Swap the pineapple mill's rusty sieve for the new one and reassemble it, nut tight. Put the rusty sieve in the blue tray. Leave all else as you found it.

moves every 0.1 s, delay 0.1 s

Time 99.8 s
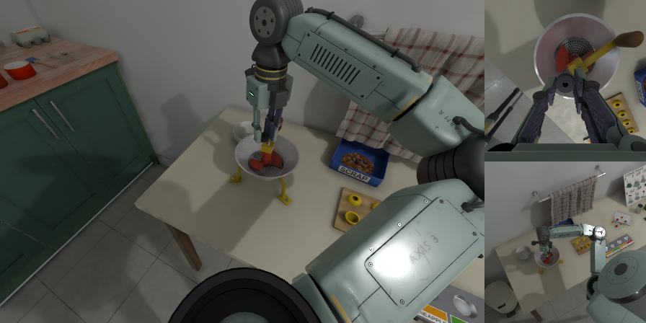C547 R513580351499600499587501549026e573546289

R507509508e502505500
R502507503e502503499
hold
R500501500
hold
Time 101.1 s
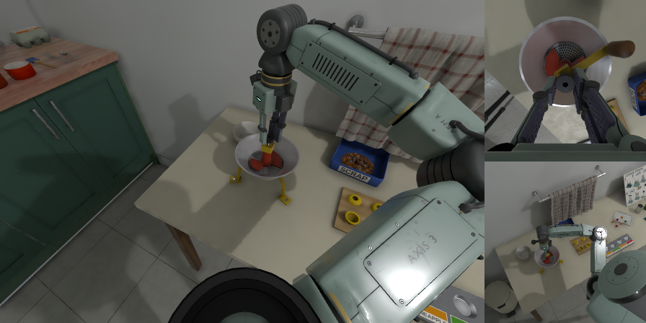C547 R516585354500600500585500552026e573548289

R500505500
R500504500
R500502500
hold
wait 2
R500502500500504501500
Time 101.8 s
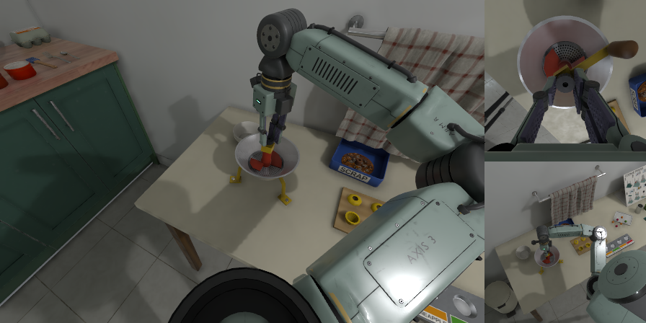C547 R516586354500600500585500552026e574549289

R500502500500523501500e500492495
R500502500500543500500
R500502500500555500500e497481492
R500502500500559501500e496479491
R500502500500558501500
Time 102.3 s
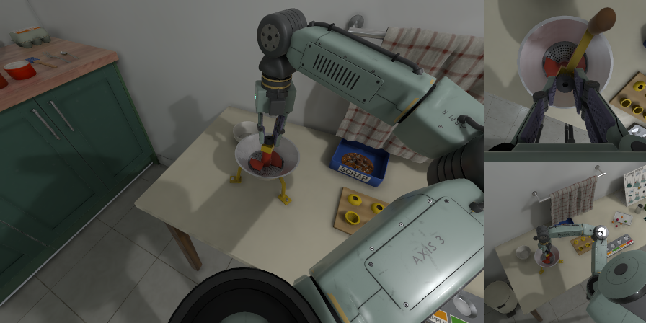C547 R516586354500600500600500493026e573544287

R500502500500557500500e499492496
R500501500500557500500
R500501500500559501500e501502500
R500501500500559501500
R500501500500558500500e501502500
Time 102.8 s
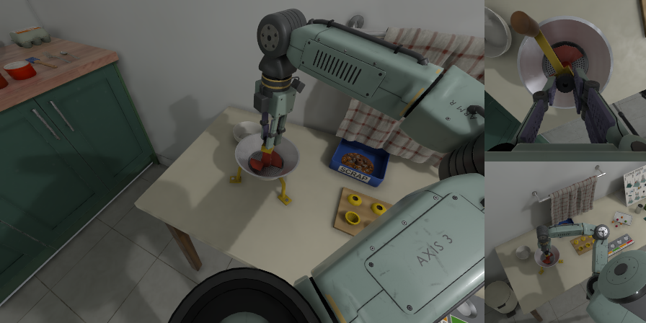C547 R516586354500600500546500411026e572538284

R500501500500559500500
R500501500500557501500e502504500
R500501500501558500500
R500501500500557500500e502504500
R500501500500558500500
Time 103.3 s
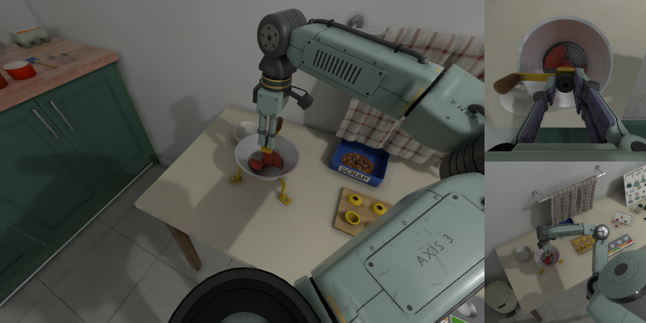C547 R516586354500600500447500415026e572538284

R500501500500557500500e501503501
R500501500501556500500
R500501500500557500500e501504501
R500501500500558500500
R499501500500558500500e501503501
